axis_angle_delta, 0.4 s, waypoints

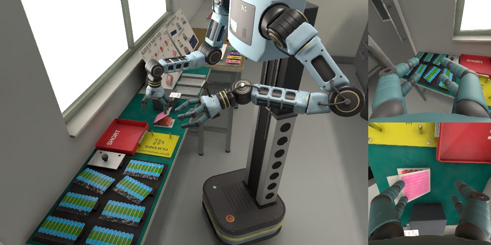R 450 -184 888, 7 -4 -100, 88 -47 8, 94, tips 19 -55 131, 19 55 131, -19 55 131, -19 -55 131. L 422 231 1111, 95 -7 -30, -13 -98 -17, 40, tips 19 28 131, 19 -28 131, -19 -28 131, -19 28 131. Base. Camera 621 986 1675, -21 -77 -60, -96 28 -3

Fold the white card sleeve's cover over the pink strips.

right position: -0.6 0.3 -0.8; rotation: 0.63 0.78 0.02 0.6; gripper: 9.4; thumb: 0.0 -0.1 0.0; index: 0.0 0.0 0.0; middle: 0.0 0.0 0.0; ring: 0.0 -0.1 0.0
left position: 0.0 0.0 0.0; thumb: 0.0 0.1 0.0; index: 0.0 0.0 0.0; middle: 0.0 0.0 0.0; ring: 0.0 0.0 -0.1
base: 0.0 0.0 0.0
